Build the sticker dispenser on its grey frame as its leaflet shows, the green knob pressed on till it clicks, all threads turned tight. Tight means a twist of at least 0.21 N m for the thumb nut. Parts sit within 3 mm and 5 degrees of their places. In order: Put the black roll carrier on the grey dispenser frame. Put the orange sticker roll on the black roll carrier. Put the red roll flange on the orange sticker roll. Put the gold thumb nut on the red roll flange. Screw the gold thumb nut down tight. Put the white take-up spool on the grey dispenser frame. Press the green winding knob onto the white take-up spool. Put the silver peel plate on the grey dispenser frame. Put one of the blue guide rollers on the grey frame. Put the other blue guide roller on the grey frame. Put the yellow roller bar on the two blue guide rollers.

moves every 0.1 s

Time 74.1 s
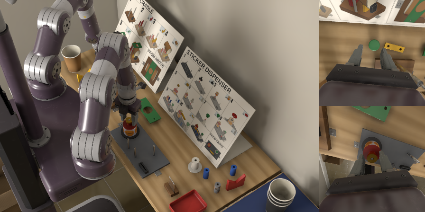C550 R465856532500600500588500452043e459734506 L443862616531594515543500410052e418742588

R500499498500501500500
hold
hold
R500500499500500500460
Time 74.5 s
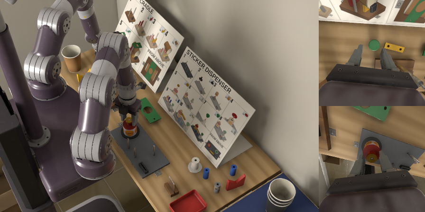C550 R465856531500600499587500451043e459734506 L443862616531594515543500410052e418742588

R500500499500500500460
R500500499500500500473
hold
R500500499500504500500
